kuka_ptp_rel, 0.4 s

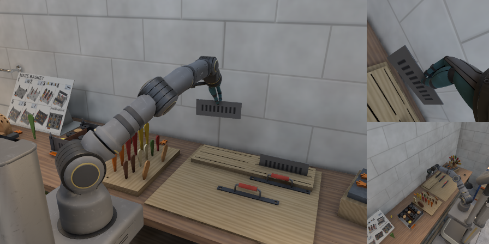R joints 36 54 51 47 -40 45 -17, 700 -137 276, 17 -20 -97, 97 22 12, 0, tips 13 35 104, 18 46 105, 3 46 105. Torso joints 582. Base. Camera -415 -487 657, 85 38 -38, 41 -91 1

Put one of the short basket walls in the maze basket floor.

PTP_REL {A1 0.91, A2 -5.25, A3 9.62, A4 3.55, A5 1.01, A6 6.15, A7 -4.82}
